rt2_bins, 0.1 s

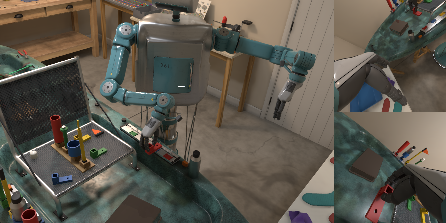R 466 -110 144, 0 0 -100, 69 -72 0, 23, tips 15 23 124, 24 61 126, 7 61 125. L 431 460 355, -23 20 -95, -73 61 31, 96, tips 15 12 123, 21 -106 124, 4 -106 125. Base. Camera 1553 -128 1066, -83 7 -55, 4 100 6

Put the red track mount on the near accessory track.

0 119 141 119 128 128 129 234 128 128 128 128 128 128 128 128 128 128 128 128 128 128 128 0 128 128 128 128 128 128 128 128 128 128 128 128
